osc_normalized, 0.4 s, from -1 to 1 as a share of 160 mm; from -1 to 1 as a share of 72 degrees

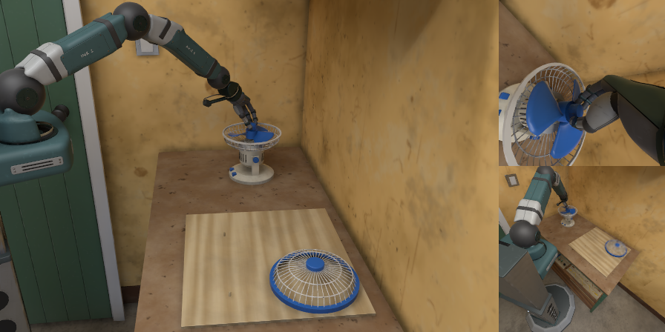R 793 135 202, 30 -34 -89, 74 68 -1, 25, tips 15 27 124, 24 67 125, 6 67 125. Base. Camera -32 -1189 777, 47 77 -43, 85 -52 1

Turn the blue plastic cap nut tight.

[0.004, -0.020, -0.004, 0.456, 0.083, -0.510, 0.84, 0.009, 0.042, -0.018, -0.004, -0.029, -0.009, 0.002, -0.031, -0.008, 0.000, 0.000, 0.000]
